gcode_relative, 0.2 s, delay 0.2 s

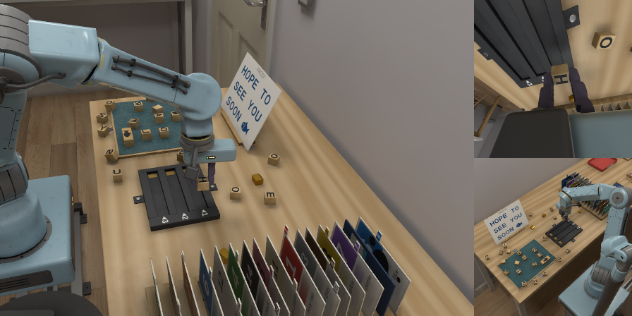R 467 -126 63, 0 0 -100, 99 -12 0, 23. Camera 302 -829 632, 27 77 -58, 95 -30 5

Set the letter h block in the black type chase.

G91 G1 X-0.1 Y-1.0 Z-2.6 A0.3 B0.1 C0.4 S17.3
